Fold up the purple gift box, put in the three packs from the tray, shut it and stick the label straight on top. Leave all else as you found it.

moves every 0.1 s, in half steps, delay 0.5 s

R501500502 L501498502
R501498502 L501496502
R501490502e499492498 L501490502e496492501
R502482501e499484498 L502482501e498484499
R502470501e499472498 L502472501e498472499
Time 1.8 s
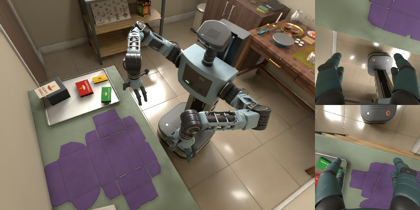C554 R483698411500600500568500427112t519434631i519566631m481566631r481434631e486657486 L538701339500600500432500573112t519566631i519434631m481434631r481566631e612660356

R502462501e499464498 L502462501e498464499
R501452502e499454498 L501452502e496454501
R501444502e501448498 L501444502e496448501
R501436502e503446495 L501436502e494444502
R501436502e501446496 L502436501e494446502
R501440502e501448496 L502438501e496446501
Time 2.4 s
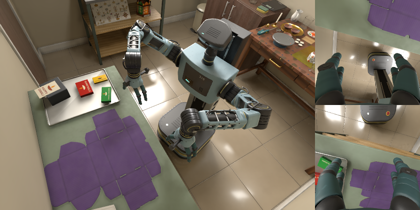C554 R483696411500600500568500427112t519434631i519566631m481566631r481434631e486654486 L538699339500600500432500573112t519566631i519434631m481434631r481566631e612657356

R501444502e499448498 L501444502e496448501
R502446501e499448498 L501446502e496448501
R502446501e499448498 L501446504e496448501
R503448503e499448498 L501448504e498450499
R501448504e499448498 L501446504e498448499
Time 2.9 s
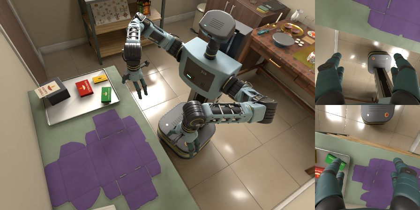C554 R483684411500600500568500427112t519434631i519566631m481566631r481434631e487643486 L538688339500600500432500573112t519566631i519434631m481434631r481566631e611646356

R501446502e499448498 L501446502e496448499
R501446502e499448496 L502446501e496448501
R501448502e499450496 L502448501e498450501
R502448501e499450498 L502446501e496450501
R502448501e499450498 L501448502e496450499
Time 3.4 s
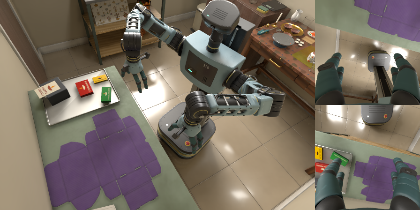C554 R483671411500600500568500427112t519434631i519566631m481566631r481434631e487632486 L538674339500600500432500573112t519566631i519434631m481434631r481566631e611634357

R502446501e501448498 L501446502e496448501
R501448502e499450498 L501448502e496450499
R501450502e499450498 L501448502e498450499
R501448504e499450498 L501448502e498448499
R501446504e499448498 L502448501e498448501
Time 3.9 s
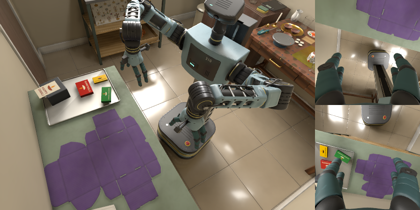C554 R483660411500600500568500427112t519434631i519566631m481566631r481434631e487620486 L538663339500600500432500573112t519566631i519434631m481434631r481566631e611623356

R501446504e499448498 L503446503e496448501
R501448502e501450496 L503446503e496448501
R502450501e499450496 L501448504e496450499
R502446501e501448496 L501446502e496448499
R502446501e499448496 L501446502e496448499
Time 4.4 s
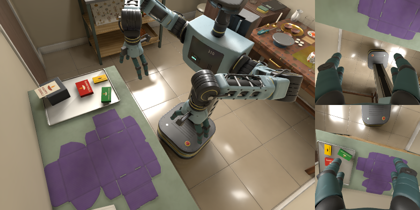C554 R483649411500600500568500427112t519434631i519566631m481566631r481434631e486609486 L538652339500600500432500573112t519566631i519434631m481434631r481566631e611612356

R501446502e499448498 L502446501e496448501
R501448504e499450498 L502446501e496448501
R501448504e499450498 L502448501e496450499
R501452504e499450498 L501452504e498450499
R501460502e498452499 L501460504e499452496
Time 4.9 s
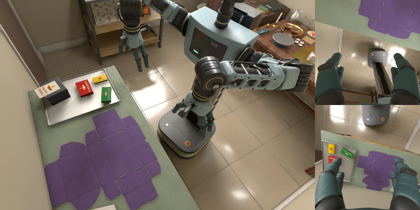C554 R483637411500600500568500427112t519434631i519566631m481566631r481434631e487598486 L538640339500600500432500573112t519566631i519434631m481434631r481566631e611600356

R502470501e498462499 L501470502e498464499
R502480501e499478496 L502480501e498478499
hold
hold
hold
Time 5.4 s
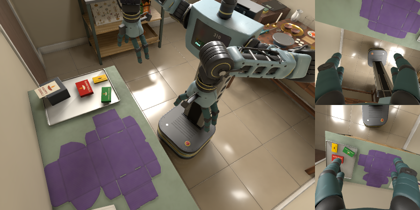C554 R483627411500600500568500427112t519434631i519566631m481566631r481434631e486586486 L538630338500600500432500573112t519566631i519434631m481434631r481566631e612589356

hold
B503503498
B509510493
B518520485
B526529479
B534536473
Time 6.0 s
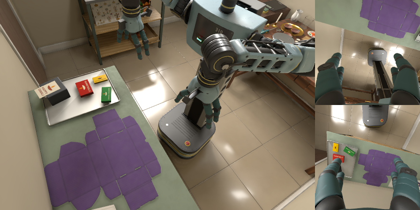C554 R483622411500600500568500427112t519434631i519566631m481566631r481434631e486581486 L538625339500600500432500573112t519566631i519434631m481434631r481566631e612584356

B540542469
B544546466
B546548464
B546548464
B544547465
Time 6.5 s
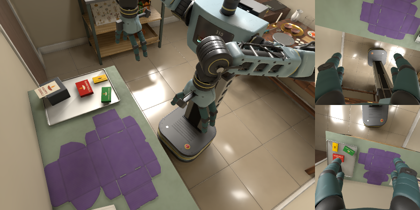C554 R481622408500600500566500425112t519434631i519566631m481566631r481434631e487581480 L535625335500600500434500575112t519566631i519434631m481434631r481566631e607584346

B541544468
B536539471
B529532477
B521523483
B513514490
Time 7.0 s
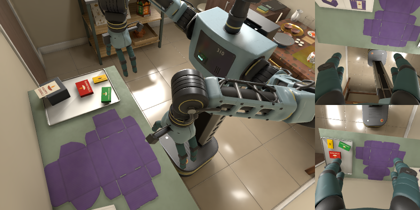C554 R473622386500600500556500417112t519434631i519566631m481566631r481434631e488581460 L516625306500600500444500583112t519566631i519434631m481434631r481566631e591584312

hold
hold
hold
hold
L499502496
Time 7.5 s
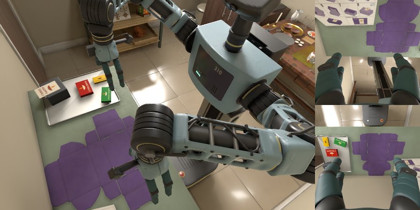C554 R465622372500600501548500412112t519434631i519566631m481566631r481434631e487581445 L501626289500600501452500588112t519566631i519434631m481434631r481566631e576584288

hold
hold
hold
hold
hold
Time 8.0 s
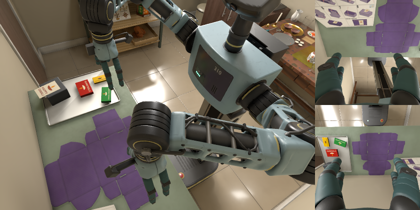C554 R465622373500600500547500412112t519434631i519566631m481566631r481434631e487581444 L500625289500600500453500588112t519566631i519434631m481434631r481566631e575584286

hold
hold
hold
R500502500501502502500
R495510497499506504500
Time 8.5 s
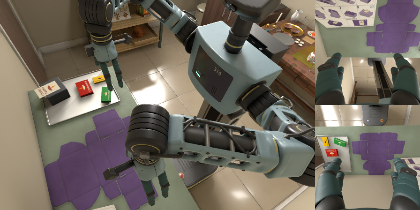C554 R465622372500600500547500412112t519434631i519566631m481566631r481434631e487581444 L499625288500600500453500588112t519566631i519434631m481434631r481566631e575584286

R490522492501514510500e491510490
R481534484500522515500e488518487
R474546478499528521500e485522483
R467556469494534526500e482528480
R465564462489538530500e480532478
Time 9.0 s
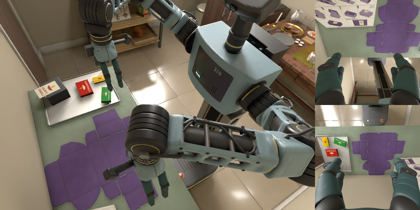C554 R464622372500600500547500412112t519434631i519566631m481566631r481434631e487581444 L499625288500600500453500588112t519566631i519434631m481434631r481566631e575584286

R465570453484542533500e477540475
R467576445477544537500e474546474
R474580430466544538500e474554472
R482580416454542537500e474560472
R495578402440538532500e474568472
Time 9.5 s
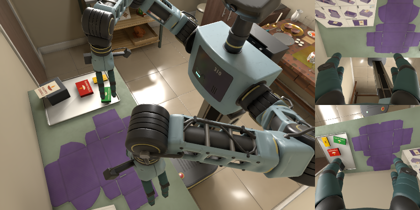C554 R460629369491600501534504406112t519434631i519566631m481566631r481434631e485584441 L499625288500600500453500588112t519566631i519434631m481434631r481566631e575584286

R513572385426534526500e476576471
R538568368408524514500e476590477
R559558354394506497500e477598492
R569544362390480483500e479604508
R559530394404456482500e482594536
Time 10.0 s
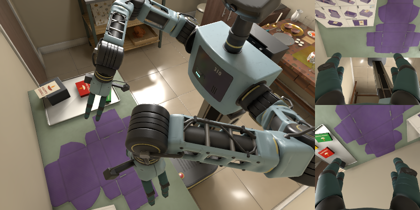C554 R451647354462592492499491400112t519434631i519566631m481566631r481434631e480594435 L499625288500600500453500588112t519566631i519434631m481434631r481566631e575584286

R536520439423438491500e486580555
R514514482439428506500
R502506516448424524500
R508498537454418545500
R530488550453408574500
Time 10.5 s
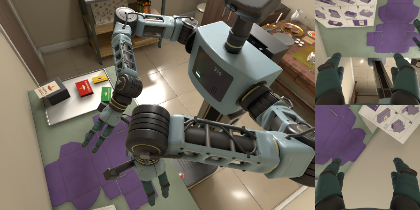C554 R458660325452568445488432427112t519434631i519566631m481566631r481434631e475612431 L499625288500600500453500588112t519566631i519434631m481434631r481566631e575584286

R564486554454394607500
R595498554457386635500e503526510
R604518551461384651500e501520487
R593544548468388653500e500514477
R569566550474392647500e499510465
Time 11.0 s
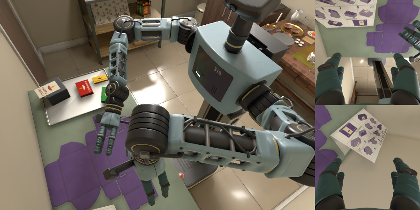C554 R463662318490532406521408467112t519434631i519566631m481566631r481434631e473626444 L499625288500600500453500588112t519566631i519434631m481434631r481566631e575584286

R537582554480396637500e500510459
R505588559488400627500e501506463
R474590560498406618500e501504465
R450584563506414608500e501506465
R429572562513420598500e502504468
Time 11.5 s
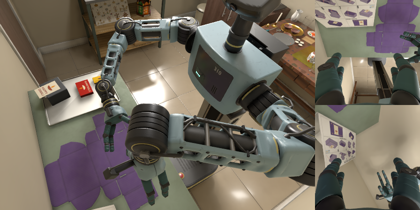C554 R482663328546523414587467538112t519434631i519566631m481566631r481434631e474631448 L499625288500600500453500588112t519566631i519434631m481434631r481566631e575584286

R416558559518428586500e504508468
R411542556522436577500e503502472
R412528552524446568500e503506472
R418518548526454559500e503502479
R424508543525462549500e503502481
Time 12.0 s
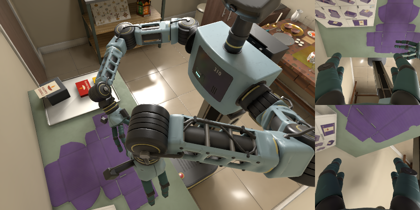C554 R483683341553569451533536587112t519434631i519566631m481566631r481434631e474633441 L499625288500600500453500588112t519566631i519434631m481434631r481566631e575584286

R435500538523470540500e502500483
R446496531519478532500e502504483
R460494523514484523500e501500487
R475496517510490516500e501502489
R488496509506494509500
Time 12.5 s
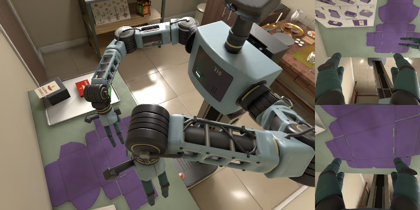C554 R464693353522596483472523593112t519434631i519566631m481566631r481434631e474634436 L499625288500600500453500588112t519566631i519434631m481434631r481566631e575584286

hold
hold
hold
hold
hold
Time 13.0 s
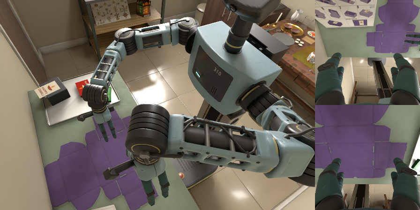C554 R453693360502600499454502589112t519434631i519566631m481566631r481434631e475634434 L499625288500600500453500588112t519566631i519434631m481434631r481566631e575584286

R503496503
hold
hold
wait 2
L501500502498502501500
L496506501492508500500
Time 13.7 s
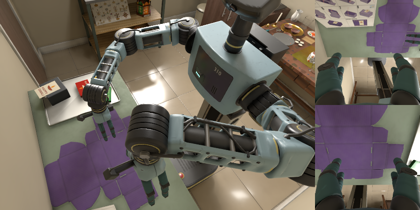C554 R452693360500600500453500588112t519434631i519566631m481566631r481434631e475634434 L499625288500600500453500588112t519566631i519434631m481434631r481566631e575584286

L485516500482516501500
L475526498468530502500
L460534498453546502500e473488524
L448538499440564501500e467484531
L435540505429582498500e461480539
L424540516417602493500e458482544
L412542533408622487500e453480550
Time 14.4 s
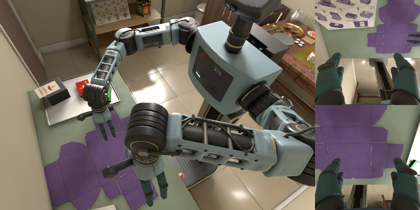C554 R452692360500600500453500588112t519434631i519566631m481566631r481434631e475634434 L498626288500600496457504590112t519566631i519434631m481434631r481566631e574584286

L405546562399644477500e449482559
L404558600393662464500e447482566
L418580644386678451500e447486574
L450610687380692438500e447488580
L499646717380702428500e451492583
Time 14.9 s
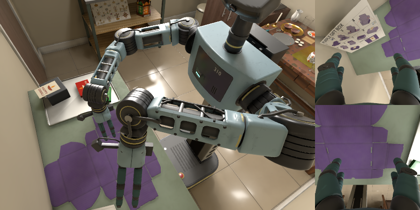C554 R452692360500600500453500588112t519434631i519566631m481566631r481434631e475634434 L486634287488589456503545589112t519566631i519434631m481434631r481566631e567580293

L538656732401698437500e459498571
L550626739446680458500e472506536
L553578734492656471500e486514502
L566542714513636472500e494518477
L590530677512624466500e497522466
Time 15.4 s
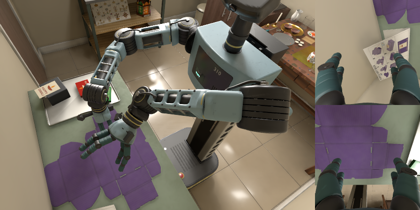C554 R452693360500600500453500588112t519434631i519566631m481566631r481434631e475634434 L466648309437553444573566480112t519566631i519434631m481434631r481566631e556577308

L611532630497614464500e498524461
L621540576480604464500e498526459
L616546525465592468500e496528462
L597550477452580473500e497526464
L571548440441566480500e496528468
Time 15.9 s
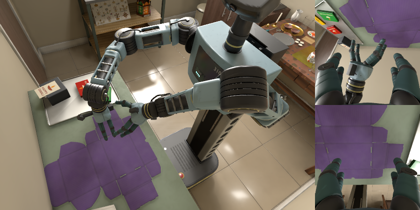C554 R452693361500600500453500588112t519434631i519566631m481566631r481434631e475634434 L474672360425563521495527404112t519566631i519434631m481434631r481566631e551577317

L544540416437552488500e496526470
L520530402435540496500e498522476
L500518399435530503500e497520480
L484506401440522509500e498516484
L475498411445514512500e497514488
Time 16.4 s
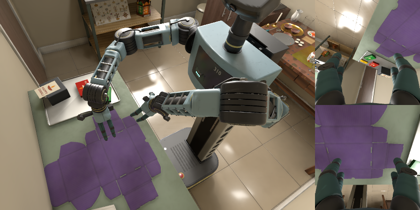C554 R452692360500600500453500588112t519434631i519566631m481566631r481434631e475634434 L497680378469580551440524424112t519566631i519434631m481434631r481566631e550581311

L472492425454510514500e497512490
L474488441464506512500e497510495
L481488458474502511500e497506497
L489492474485500506500e498504499
L495496489493500504500e498504499
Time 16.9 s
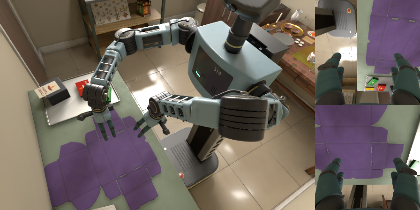C554 R452693360500600500453500588112t519434631i519566631m481566631r481434631e475634434 L503688357486598513416495446112t519566631i519434631m481434631r481566631e550585305

hold
hold
hold
hold
hold
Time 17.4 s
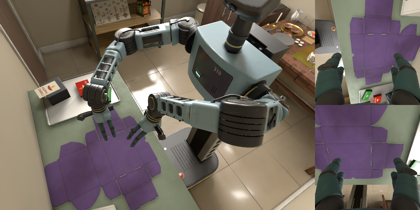C554 R452692360500600500453500588112t519434631i519566631m481566631r481434631e475634434 L498686344478597489415475454112t519566631i519434631m481434631r481566631e550586304

L504498501
hold
L504498501
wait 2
Rt500499500i500501500m500501500r500499500
Rt500494497i500507497m500507497r500493497
Rt500484491i500516491m500516491r500484491
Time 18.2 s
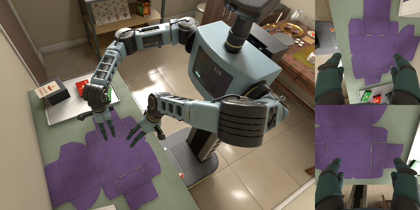C554 R452693360500600500453500588112t519434631i519566631m481566631r481434631e475634434 L497686343477597488415474454112t519566631i519434631m481434631r481566631e550586304

Rt500477485i500523485m500523485r500477485
Rt500478485i500522484m500522484r500478484
hold
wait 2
Ri500504497m500504497r500496497
Lt500501500i500499500m500499500r500501500
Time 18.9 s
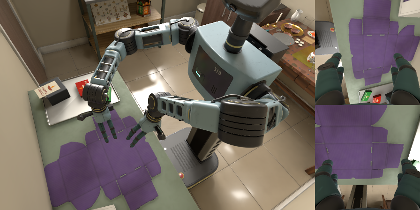C554 R452692360500600500453500588112t519415620i519583622m481583622r481417622e475634434 L498686343477597488415474454112t519566631i519434631m481434631r481566631e550586304

Lt500506497i500494497m500494497r500506497
Lt500516491i500484491m500484491r500516491
Lt500523485i500476485m500476485r500524485
Lt500522485i500477484m500477484r500523484
hold
hold
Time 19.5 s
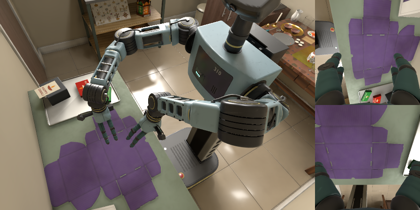C554 R452693360500600500453500588112t519405613i519594613m481594613r481406613e475634434 L498686343477597488415474454112t519567631i519433631m481433631r481567631e550586304

hold
hold
R502510501t500509506i500490506m500490506r500509506 L505508503499500502500t500491506i500509506m500509506r500491506
R502520501t500514509i500486509m500486509r500513509 L508516506495500505500t500486509i500513509m500513509r500487509
R502530501r500512508 L510522508494500508500i500513509m500513509r500487509
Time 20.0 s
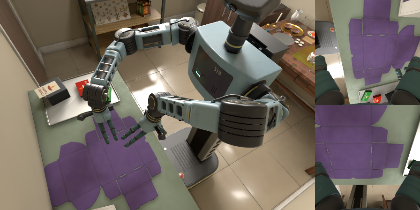C554 R452692360500600500453500588112t519405613i519595613m481595613r481406613e475634434 L498686343477597488415474454112t519594613i519407614m481407614r481593614e550586304

R502530501t500511507i500487508m500487508r500512507 L509524510494500510500t500489507i500513508m500513508r500487508
R502530501t500511507i500488508m500488508r500511507 L509524510494500510500t500489507i500511507m500511507r500489507
R504530501t500513508i500488508m500488508r500510506 L509524510496500509500t500487508i500510506m500510506r500490506
R502532499t500506504i500494504m500494504r500507505 L510524508496500509500t500487506i500513506m500513506r500487506
R502530499t500507503i500490504m500490504r500511505 L508526508496500509500t500488504i500513505m500513505r500487505
R502530499t500504502i500495503m500495503r500504503 L508526508494500510500t500489501i500511503m500511503r500489503
